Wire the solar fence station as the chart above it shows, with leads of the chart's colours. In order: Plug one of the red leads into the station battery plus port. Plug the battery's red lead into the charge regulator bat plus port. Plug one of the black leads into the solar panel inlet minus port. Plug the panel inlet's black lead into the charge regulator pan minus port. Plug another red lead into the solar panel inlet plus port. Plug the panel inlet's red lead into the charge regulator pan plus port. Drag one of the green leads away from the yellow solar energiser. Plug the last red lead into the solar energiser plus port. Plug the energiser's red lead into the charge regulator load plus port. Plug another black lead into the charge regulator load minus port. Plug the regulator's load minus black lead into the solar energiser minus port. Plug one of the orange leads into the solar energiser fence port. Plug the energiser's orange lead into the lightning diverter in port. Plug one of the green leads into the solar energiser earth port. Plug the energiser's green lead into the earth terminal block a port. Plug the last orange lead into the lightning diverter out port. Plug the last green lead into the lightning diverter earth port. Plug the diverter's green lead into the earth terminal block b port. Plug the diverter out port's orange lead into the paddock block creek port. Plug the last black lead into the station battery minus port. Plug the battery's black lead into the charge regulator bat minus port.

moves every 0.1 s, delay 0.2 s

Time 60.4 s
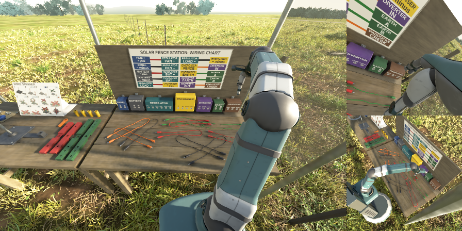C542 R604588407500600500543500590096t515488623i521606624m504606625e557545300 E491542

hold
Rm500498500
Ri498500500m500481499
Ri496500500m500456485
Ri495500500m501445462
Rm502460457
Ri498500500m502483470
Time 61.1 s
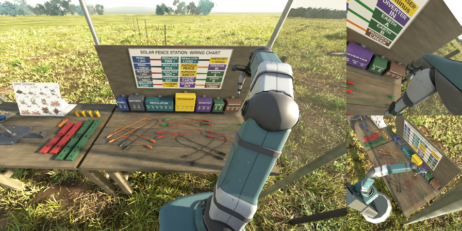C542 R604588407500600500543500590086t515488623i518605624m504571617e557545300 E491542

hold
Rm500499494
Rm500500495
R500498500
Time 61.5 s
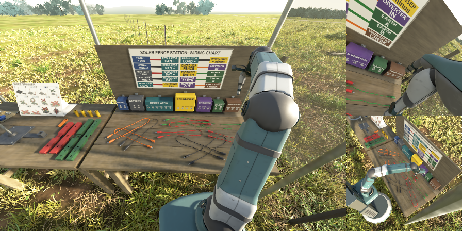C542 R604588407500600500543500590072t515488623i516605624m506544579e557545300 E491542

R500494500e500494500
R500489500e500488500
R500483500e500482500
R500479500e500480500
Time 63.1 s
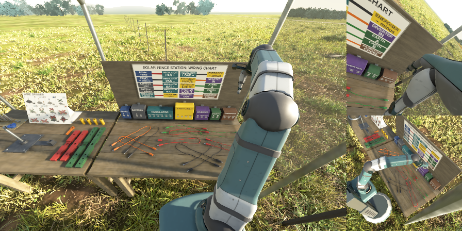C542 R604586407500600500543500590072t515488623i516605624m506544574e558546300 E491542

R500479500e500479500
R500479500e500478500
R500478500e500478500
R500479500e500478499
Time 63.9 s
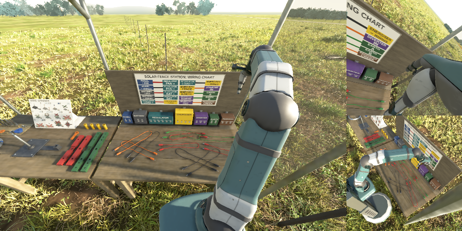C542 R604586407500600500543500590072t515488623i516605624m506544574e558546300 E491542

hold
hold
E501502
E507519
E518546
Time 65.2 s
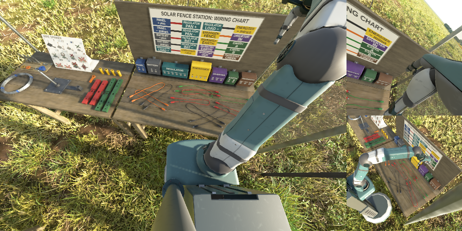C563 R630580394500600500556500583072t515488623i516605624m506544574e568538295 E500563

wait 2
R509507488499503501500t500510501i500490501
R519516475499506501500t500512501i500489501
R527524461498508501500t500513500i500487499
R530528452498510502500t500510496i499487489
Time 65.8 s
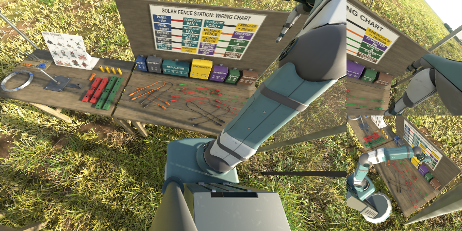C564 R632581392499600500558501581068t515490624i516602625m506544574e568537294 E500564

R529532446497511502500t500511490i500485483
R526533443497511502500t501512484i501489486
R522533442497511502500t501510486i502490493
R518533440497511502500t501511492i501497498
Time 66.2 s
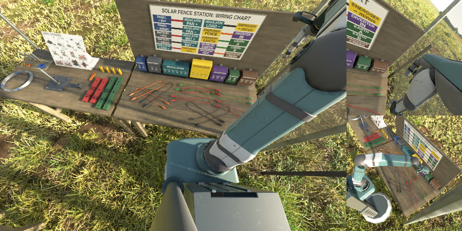C564 R643593374496600498569504573040t515507620i515581615m506544574e568534286 E500564

R514533439497511502500t499503497i500496499
R510532440497511502500t500505499
R505528447498509502500t500504498i501494498m500500499
R502522458498507502500t500502500i500499500m500500499
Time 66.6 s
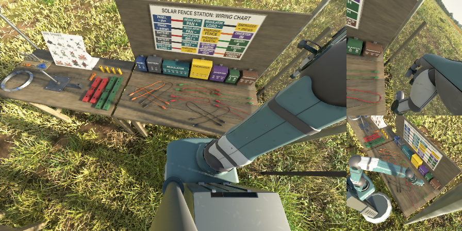C564 R650607350492600495579509561024t517520607i517573608m506544574e566532278 E500564

R501512476t500504499i501494498m500500499
Rt500500501i499502501m500500501
R502500498m500500501
R501499499500500500500i499504501
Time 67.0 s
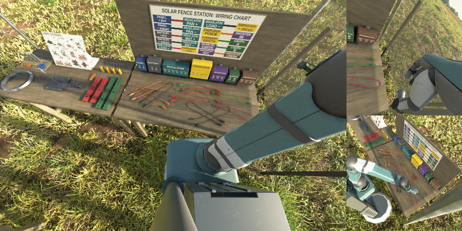C564 R650616334489599494584512552019t516523606i517570607m506544574e563530274 E500564

hold
B502500506
B506500518
B511500532
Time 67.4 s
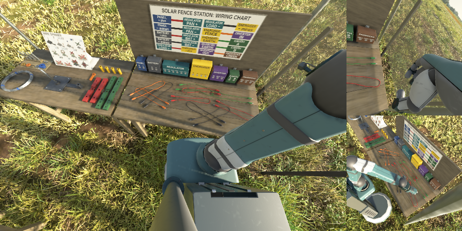C564 R650616333489599494585512552020t516523607i517572607m506544574e563530273 E500564

B516501544
B519501554
R499500501 B522501563
B525502570
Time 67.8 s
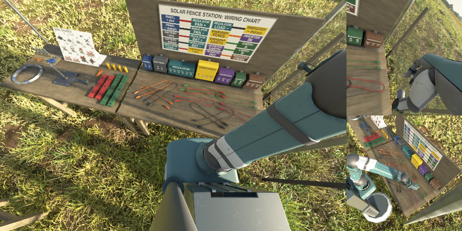C564 R650616333489599494584512552020t516523607i517572607m506544574e563530274 E500564

B527502576
B528502579
B527502578
B527502577
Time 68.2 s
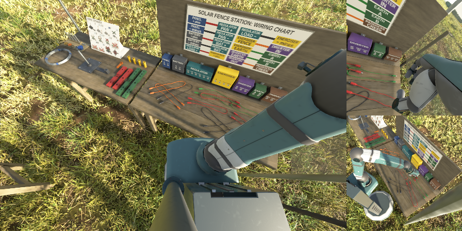C564 R650616333489599494584512552020t516523607i517572607m506544574e563530273 E500564

B526502574
B524502568
R500500501 B521502560
B518501550
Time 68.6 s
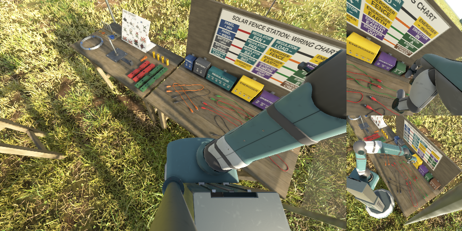C564 R650616333489599494584512552020t516523607i517572607m506544574e563530273 E500564

B514501539
B510501527
R500500499 B505501514
R501500498 B502500501
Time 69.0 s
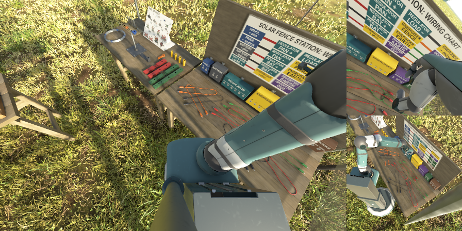C564 R650616333489599494584512552020t516523607i517572607m506544574e563530274 E500564

B502500490
B504500478
B507500467
R500500501 B510500456
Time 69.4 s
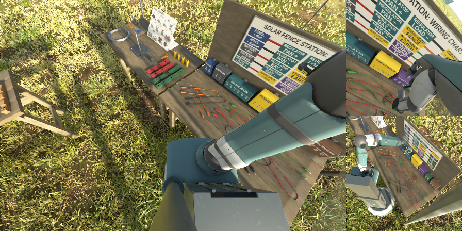C564 R651616332489599494585512552020t516523607i517572607m506544574e563530274 E500564

B513500447
R501500499 B514500437
R501500500500501500500 B515499430
B517499424
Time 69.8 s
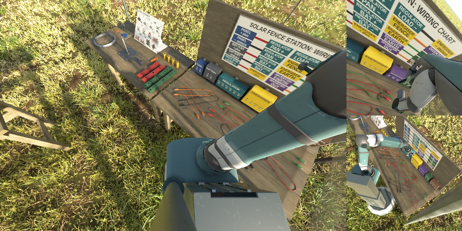C564 R651616332489599494585512552020t516523607i517572607m506544574e563530274 E500564

B518499420
R500500500 B519499417
B519499415
B519499414
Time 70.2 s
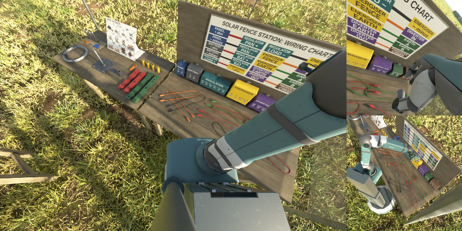C564 R651616332489599494585512551020t516523607i517572607m506544574e563530273 E500564

B519499416
B518499419
B517499424
B515499430
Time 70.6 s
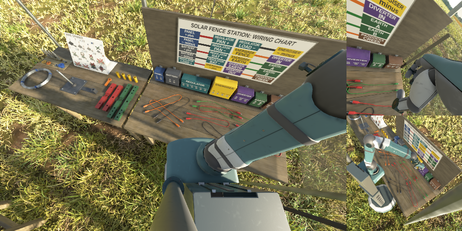C564 R651616332489599494585512551020t516523607i517572607m506544574e563530273 E500564

B514499439
R500500500 B512499448
B510500458
R500500500 B507500469
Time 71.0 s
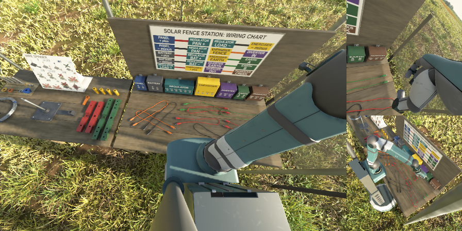C564 R651616332489599494585512551020t516523607i517572607m506544574e563530273 E500564

R499500500 B505500480
B502500491
R499500500500499500500
hold
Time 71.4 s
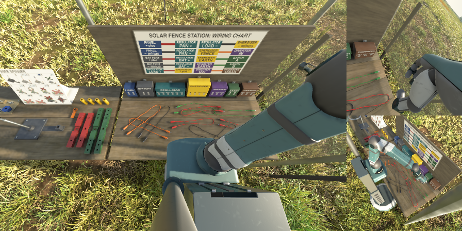C564 R651616332489599494585512551020t516523607i517572607m506544574e563530273 E500564

R500499500500500500500
hold
hold
hold
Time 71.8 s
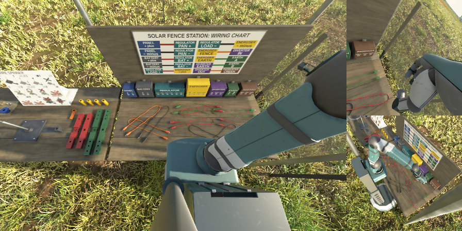C564 R650616333489599494585512552020t516523607i517572607m506544574e563530273 E500564

hold
R493511508499493497500t500502499i500498500
R485523516498485493500t501509497i501492497m500500498
R476536524497480491500t501504499i501496499m500500499
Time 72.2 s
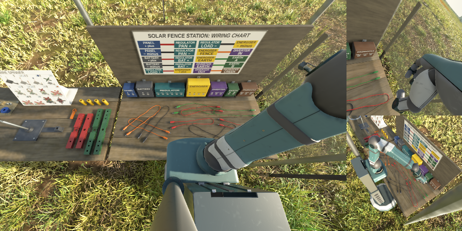C564 R650616333490599494584512552020t516523607i517572607m506544574e563530273 E500564

R471544530497478491500t501511497i501491497m500500497
R469550533497478492500t500499501i500498501m500500501
R469551533498479492500t500496502i499503502
R468551533498479492500t500493502
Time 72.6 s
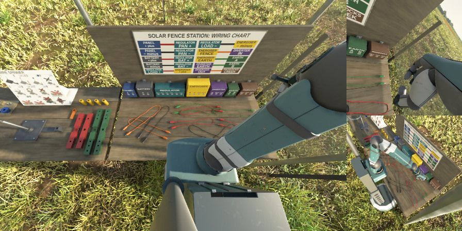C564 R641632343505599489567506574007t517532604i518564605m506544572e564531277 E500564

R467551533499479491500
R467552533499480491500
R467552533499480492500
R468552532499481492500
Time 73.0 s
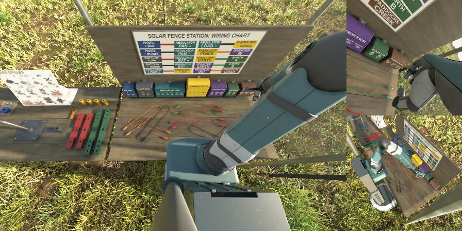C564 R630653356520597489542501591015t517526606i517568607m506544574e570535288 E500564

R468552532500481491500
R468553532500481491500
R468553532500481491500
R469554530500482490500
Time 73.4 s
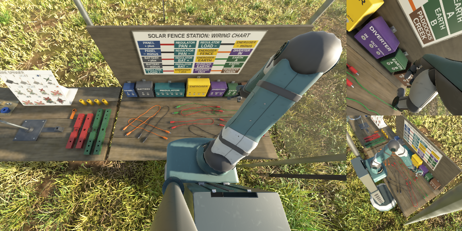C564 R618674369534594495515500599016t517525606i517568608m506544574e575545305 E500564

R471554528501482490500
R477548523501485490500
R483538516501488492500
R490522509501493495500
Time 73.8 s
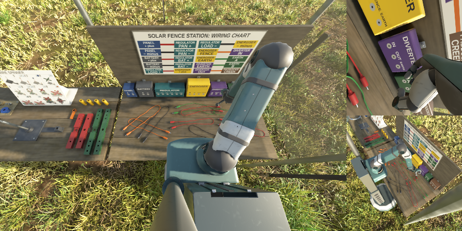C564 R608694380546589504492500600016t517525606i517568608m506544574e577562323 E500564

R496508503
R498501501
hold
hold
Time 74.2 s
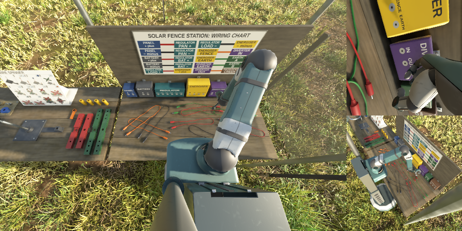C564 R605704384552585510481500598016t517525606i517568608m506544574e577572331 E500564

hold
R502507496499503503500t500505500i500495500
R505515491499506505500
R506525489499508507500i500495500
R505531490499509507500t500502500i500495500
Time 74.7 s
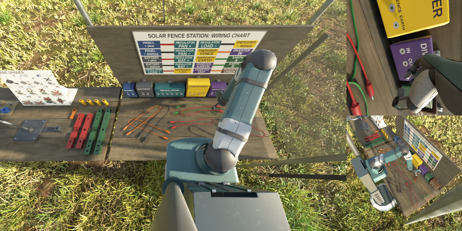C564 R604705384551586509482500598014t517526606i517567608m506544574e577572331 E500564

R504534492499508507500i501495500
R503532495500506505500t500502500i500495500
R501523498500503503500t500503500i500495500
R500512499t500504500i500495500
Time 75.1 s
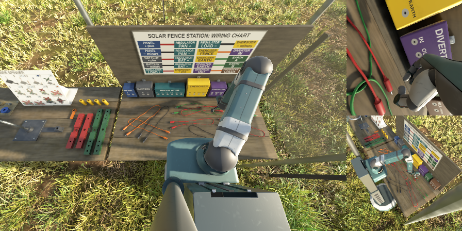C564 R606717379543590502494500600007t517531606i518561608m506544574e581581334 E500564

Rt500504500i500495500
Rt500503500i501495500
R500500500t501501498i501497498
R500501500t501502498i501496497m500500499
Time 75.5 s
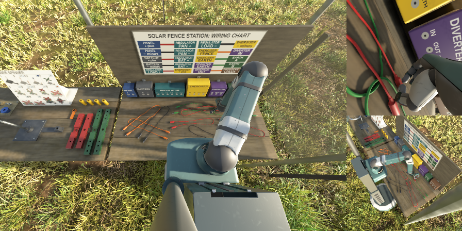C564 R606724379541591501497500600000t517534607i519555608m506543574e583587335 E500564

Ri500498498
Rt500501501i500500501
Rt500498502i500503502m500500501
Rt499495503i499505502
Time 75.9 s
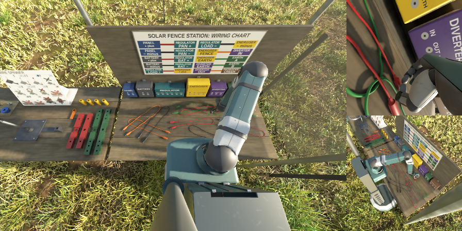C564 R606723379541591501497500600000t518535605i519553607m506543573e582587336 E500564

Rt499493503i499506501
Rt500495501i499508500
Rt500500499i499506499
Rt501502498
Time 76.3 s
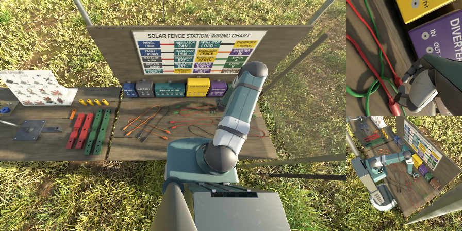C564 R606724379541591501497500600005t517531608i518558609m506543574e582587335 E500564

Ri500501499
R500501500t500500499
R500502501
R500501504
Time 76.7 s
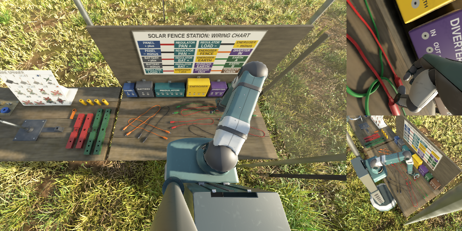C564 R606724379541591501497500600008t518531607i518564608m506543574e582587335 E500564

R501500508
R501500510
R501500510500499500500
R501501507
